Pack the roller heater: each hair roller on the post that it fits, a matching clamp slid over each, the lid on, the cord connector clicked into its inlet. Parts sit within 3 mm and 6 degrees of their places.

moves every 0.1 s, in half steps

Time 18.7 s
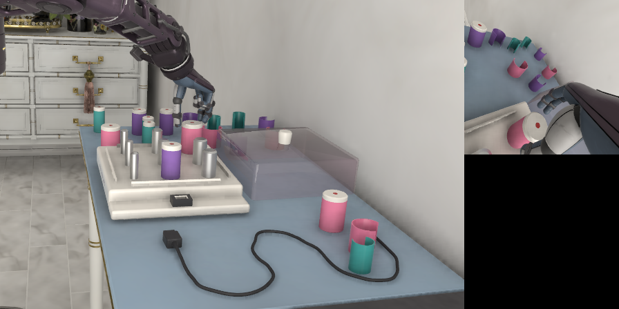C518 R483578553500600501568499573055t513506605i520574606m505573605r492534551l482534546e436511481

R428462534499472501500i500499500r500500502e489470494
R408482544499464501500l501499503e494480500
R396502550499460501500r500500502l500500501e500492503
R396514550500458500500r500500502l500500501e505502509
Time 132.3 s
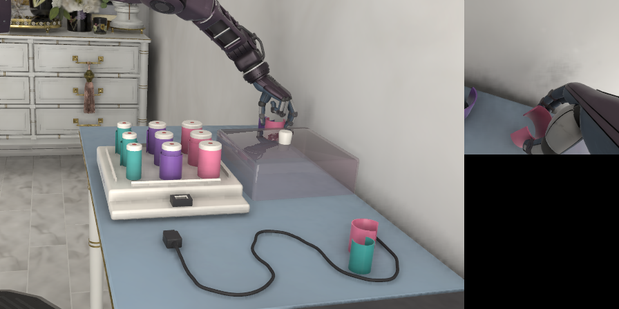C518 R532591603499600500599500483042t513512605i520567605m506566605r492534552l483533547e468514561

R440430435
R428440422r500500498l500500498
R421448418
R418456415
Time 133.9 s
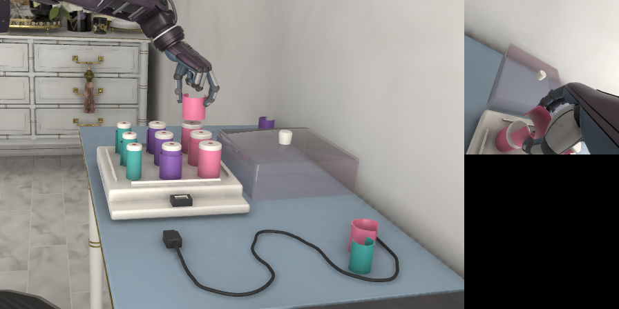C518 R485568552500600500599500483042t513512605i520567605m505566605r491535547l482535543e424510501

hold
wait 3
R500500506t500519496r500501499
hold
hold
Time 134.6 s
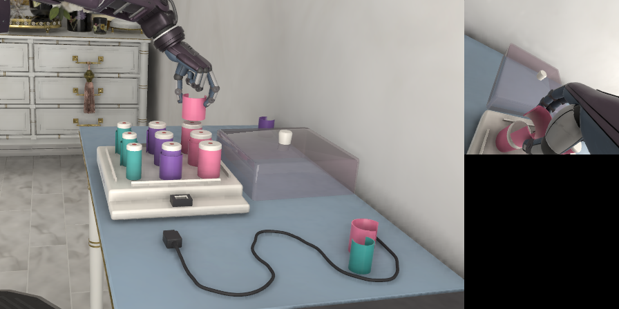C518 R485569552499600500599501483042t513512605i520567605m505566605r491536547l482535543e425510501

hold
R497506500e504488502
R496518498
R496536498
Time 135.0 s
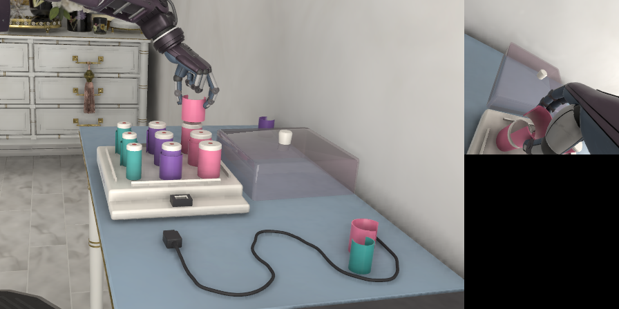C518 R485570552499600500599501483042t513512604i520567605m505566605r491536547l482535543e425509501

R497552503
R498570504
R500578503
R499564501
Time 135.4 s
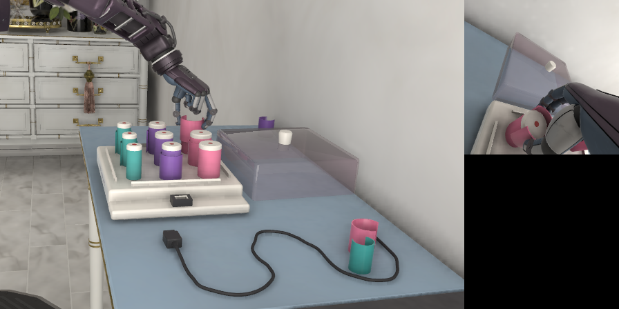C518 R485582552499600500599501483042t513512604i520567605m505566605r491536547l482535543e429510503

R499538501
R499514501
hold
hold
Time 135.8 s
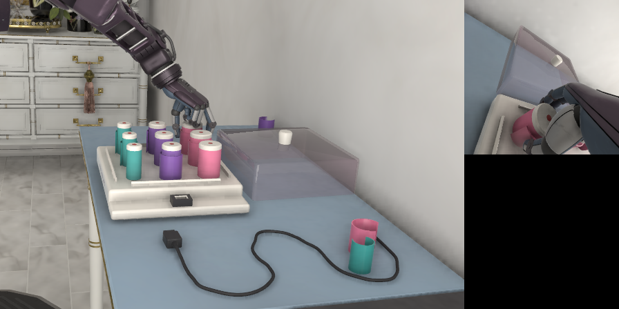C518 R485587552500600500599500483043t513511604i520567605m505566605r491536547l482535543e431511504

Rt500510499i500495500m500495499
Rt499500500i500499500m500499500
Rt500498500i500502500m500502500
R500496503t500496500i500504500m500504500
R500484503t500494500i500507500m500507500r500500501l500500501
R501468504i500505500r500498505l501498502
R505452514501504499500t500497500i500502500m500503500r500499504l500498504e493500495
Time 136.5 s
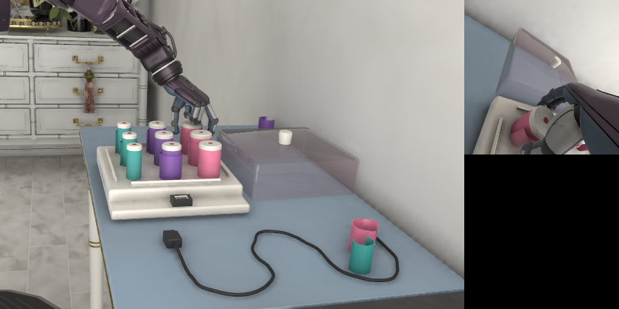C518 R485584552499600500599501483055t512506604i520573605m505573605r491535548l482534544e430510504

R514444530501506499500r500498504l500499503
R534456564506510497500t500501500r500499504l500500502
R552476591507514496500r500500504l500501503
R564498610510520496500
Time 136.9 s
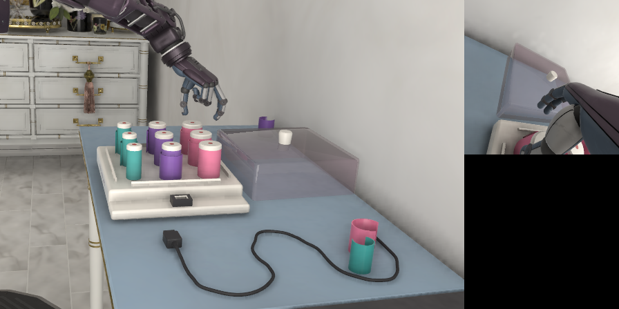C518 R491576562501600503597500477056t512505604i520573605m505573605r492533554l482533547e437511509

R563508613510522496500l500500501
R562514611510524493500r500500501l500500501
R558516610512524492500
R558518610513524491500l501500501
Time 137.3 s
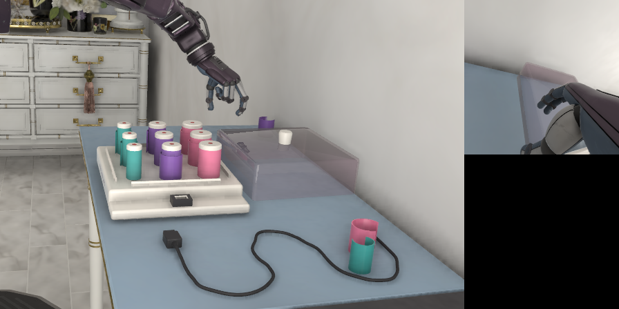C518 R502578580504600509593499464056t512506604i520573605m505573605r492534555l481533549e455512528

R559518608513524493500
R559518608513524493500e552504621
R561518610513524493500l500499500e543504629
R561516610512522492500
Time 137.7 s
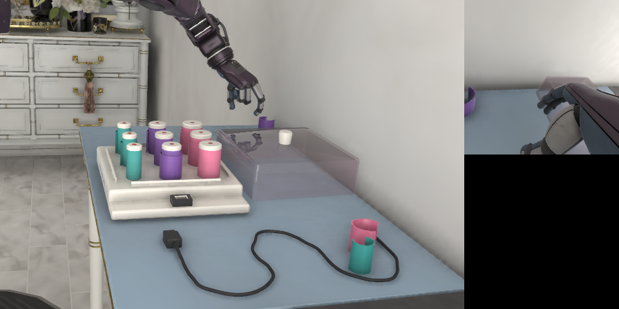C518 R515583604511598517586499448056t512506604i520573605m505573605r492534556l482533550e466513551

R560516606512522492500
R553516598510518493500
R546514585509514495500
R537510567506510497500
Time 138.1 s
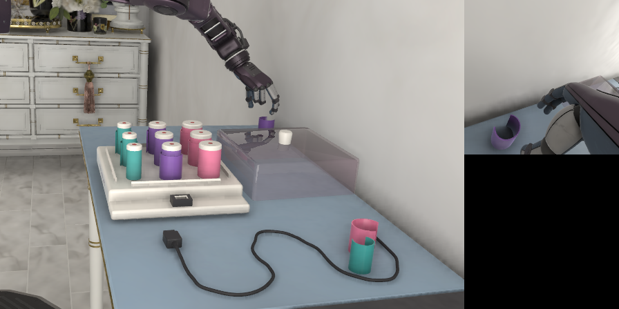C518 R526586623517596521578500438056t512506604i520573605m505573605r492534556l482533550e468517574

R526506546503506497500
R513502523
hold
hold
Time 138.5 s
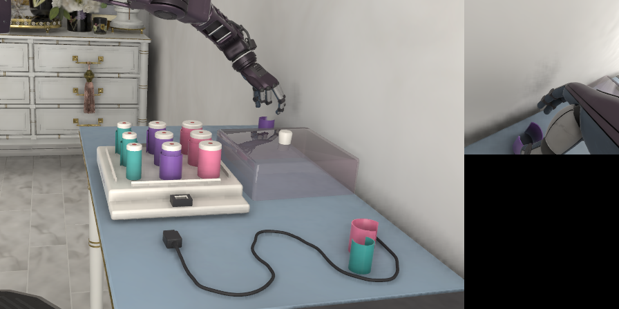C518 R530587629518596522577500436056t512506604i520573605m505573605r492534556l482533550e467520583

hold
R497500500
R497504500t500505500i500496500m501495500
R496522501501500499500
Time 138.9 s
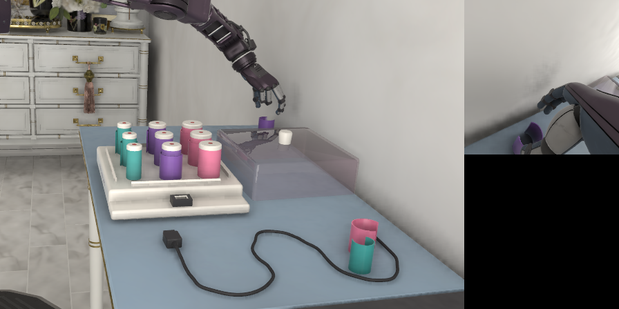C518 R530587629518596522577500436055t512506604i520573605m505573605r492534556l482533550e467520583

R494542500t500505500i500495500m500495500
R494550500t500504500i500495500m500495500
R496544498t500504500i500495500m500495500
R497526500t500504500i500495500m500495500
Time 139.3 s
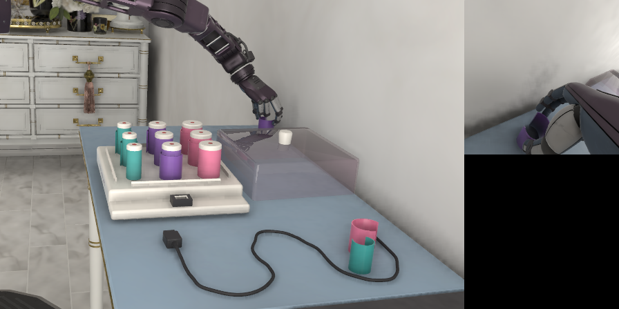C518 R529596629519596523577500436041t513512605i520566605m505565606r492534556l482533550e466525585

R497510500t500504500i500495500m500494500
Rt500499500i500495500m500499500
Ri500497500
R497500500t500507499m500496498r500500499
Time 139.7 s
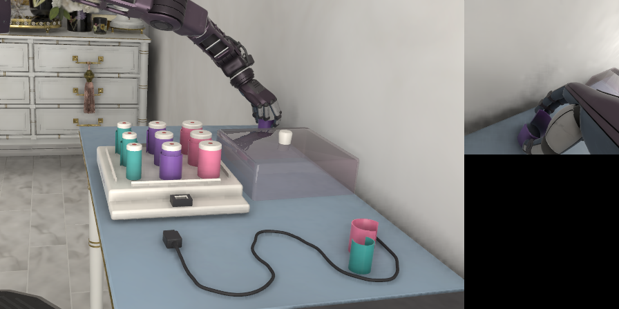C518 R529597629519596523577500436039t513511605i520562606m505563606r492534556l482533550e465526585

R497498500t501516498i499495499m500493498r500500497l501501498
R497488500e503488500
R497474500i499494499m500493499l501500498
R497454500r500500498l500500498
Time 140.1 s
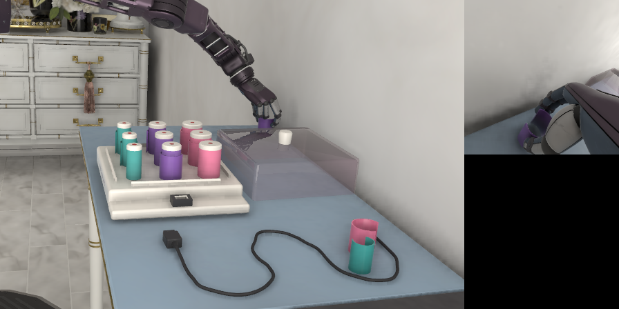C518 R529596630519596523577500436036t513514605i520562606m506563605r492534553l482533548e466524585

R499436499m499492498r500500498
R499416499r500500498l500500498
R497406500
R497408500t501515498i499493499r500500498l500501498
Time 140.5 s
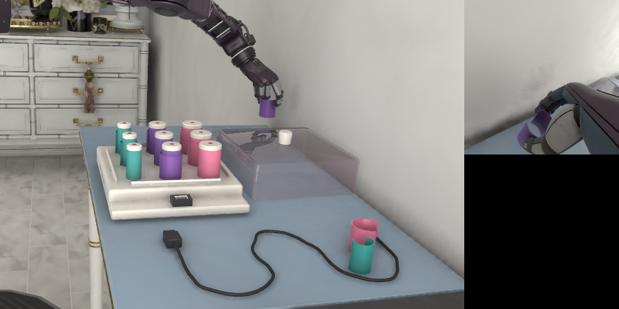C518 R529582629519596523577500436036t513514605i520562606m505562605r492534551l482533546e468517580

R497418500t501517496i499492498m500491497r500500498e506460486
R497438500t501518496i499491498r500500498l500501498e502466487
R497454500r500501498e502470493
R497474500l500501499e501482499
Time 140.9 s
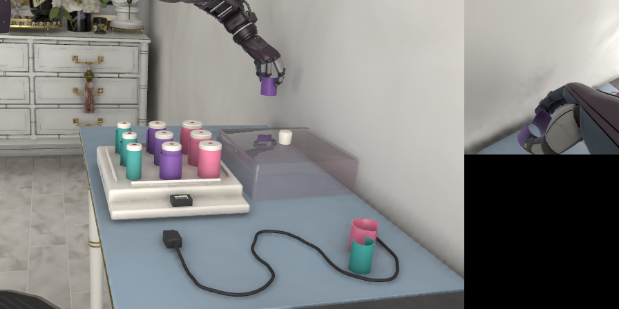C518 R529569629519596523577500436035t513514605i520561605m505562605r492534549l482534543e468510578

Rt500518496
R497498500
hold
Rr500501499
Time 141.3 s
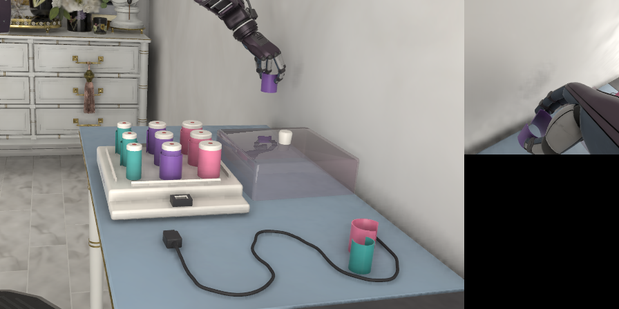C518 R529568629519596523577500436035t512514604i520561605m505562605r492535548l482535543e468509578

hold
hold
R496496498
hold
hold
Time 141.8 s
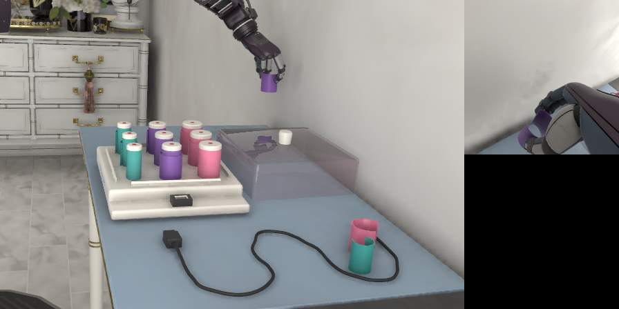C518 R529567629519596523577500436035t512514604i520561605m505562605r492536547l482535543e468509577

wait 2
B498497501
B493493502
R497498497 B488487503
B483482504
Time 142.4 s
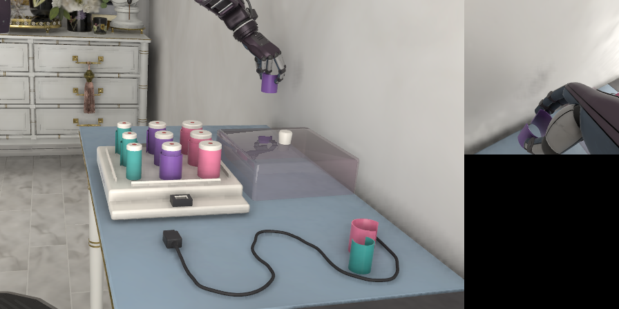C518 R529568627519596523577500436035t512514604i520561605m505562605r492536547l482535543e469509574

B479476506
B474471507
B470466508
B466462509
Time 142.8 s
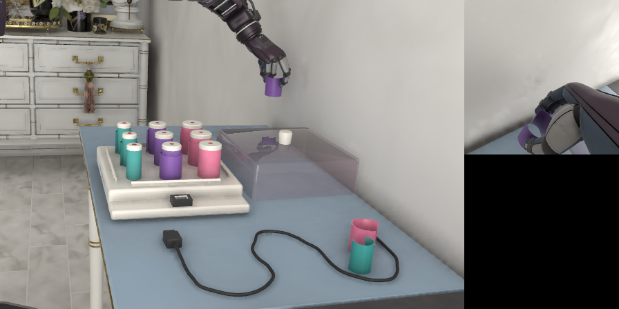C518 R531568615518596523578500438035t512514604i520561605m505562605r492536547l482535543e472509561

B462458511
B459455511
B457452512
B454448513
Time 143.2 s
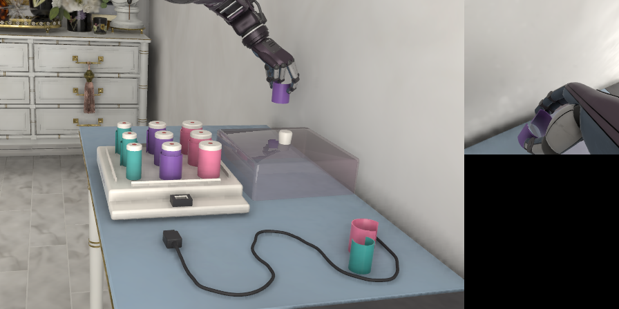C518 R534567596517596524580500440035t512514604i520561605m505562605r492536547l482535543e477509541

B452446513
B451445513
B450444513
B450444514
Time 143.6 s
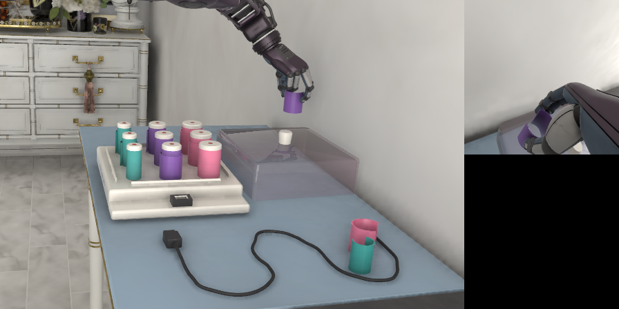C518 R539567573516596524582500443035t512514604i520561605m505562605r492536547l482535543e484509516

B449443514
B450444514
B450445513
B452447513
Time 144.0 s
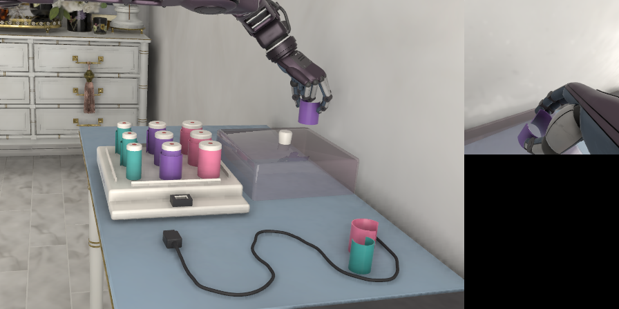C518 R545567550515596525585500447035t512514604i520561605m505562605r492536547l482535543e492509491

B455450512
B457452512
B460455511
B464459510
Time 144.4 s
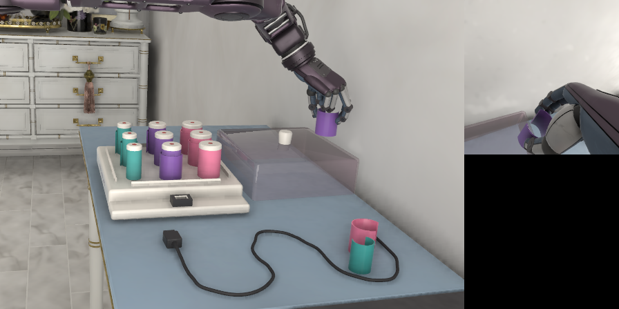C518 R550567532515596526586500449035t512514604i520561605m505562605r492536547l482535543e500509469

B467463509
B472469508
B475472507
B480478506
